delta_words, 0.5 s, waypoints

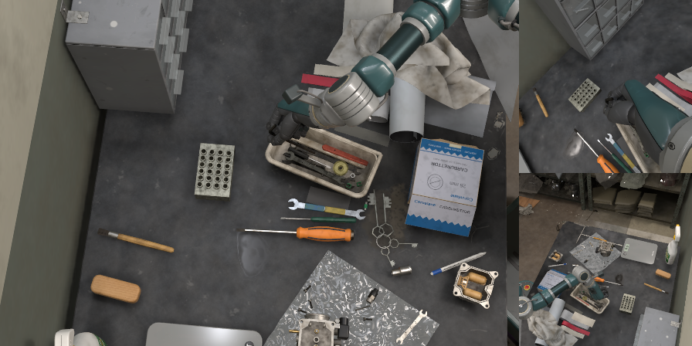R -6 1464 543, -45 70 -55, -33 44 83, 0, tips 16 66 110, 21 46 63, 6 40 64, -10 38 58, -21 38 54. Camera 1602, -2 95 32, 100 2 0

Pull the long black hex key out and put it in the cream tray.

R right 46 down 31 away 12 tipaway 2 cw 14 tipright 18t504519484i499496501m500500500r500500500l500500500
